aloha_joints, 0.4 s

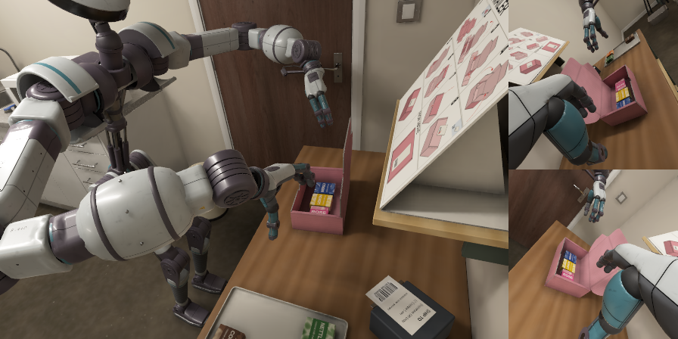R joints 93 61 -74 105 107 -49 -49, 704 -187 1042, 22 15 -96, 17 97 19, 119, tips 21 -28 144, 30 143 146, 6 143 147. L joints 85 73 -68 113 100 -41 -41, 670 270 1040, 29 -11 -95, -36 91 -22, 67, tips 21 -14 153, 30 -102 155, 6 -102 154. Torso joints 493. Base. Camera 937 -716 1576, -42 70 -58, 90 40 -16
[1.488, 1.270, -1.191, 1.977, 1.746, -0.722, -0.709, 0.57, 0.021, -0.014, 0.153, 0.030, -0.102, 0.155, 0.006, -0.102, 0.154, 1.619, 1.058, -1.285, 1.832, 1.864, -0.860, -0.849, 1.00, 0.021, -0.028, 0.144, 0.030, 0.143, 0.146, 0.006, 0.143, 0.147, 0.493, 0.000, 0.000, 0.000]

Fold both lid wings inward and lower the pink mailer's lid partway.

[1.509, 1.209, -1.167, 1.969, 1.741, -0.801, -0.953, 0.59, 0.021, -0.013, 0.153, 0.030, -0.103, 0.155, 0.006, -0.102, 0.154, 1.625, 1.014, -1.263, 1.829, 1.846, -0.902, -1.044, 1.00, 0.021, -0.021, 0.148, 0.030, 0.125, 0.155, 0.006, 0.125, 0.154, 0.493, 0.000, 0.000, 0.000]
